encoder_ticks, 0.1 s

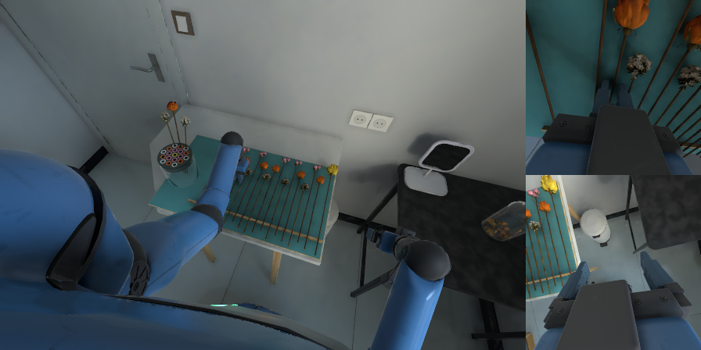R joints 1 -9 134 0 -93 0, 459 -220 179, 53 0 -85, 0 -100 0, 94. L joints 14 28 64 0 -91 -10, 584 339 24, 0 0 -100, 7 -100 0, 18. Torso joints 737. Base. Head 22 54. Camera 98 27 834, 55 22 -81, 37 -93 0
2056,1943,3574,2050,993,2042,94,2204,2361,2775,2046,1008,1937,18,737,0,0,2048,2297,2663

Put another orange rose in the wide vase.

2057,1943,3574,2050,993,2042,94,2204,2362,2775,2046,1007,1937,0,737,0,0,2048,2298,2663
